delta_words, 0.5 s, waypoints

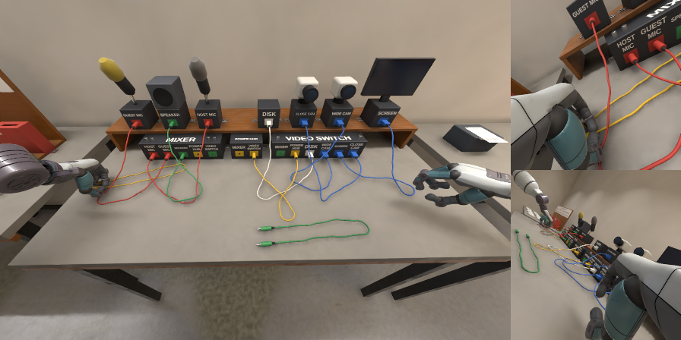R 503 413 318, -40 87 30, -69 -50 52, 10, tips 24 37 134, 26 80 135, 9 54 93. L -543 481 385, 0 100 1, 27 1 -96, 0, tips 24 -47 133, 28 -67 134, 9 -54 90. Base. Head 0 45. Camera 479, 0 71 71, 100 0 0

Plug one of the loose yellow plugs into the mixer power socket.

R right 0 close 1t500500500i500500500m500500500 L down 2 tipaway 0t501493496i501507497m500500492 B500500500
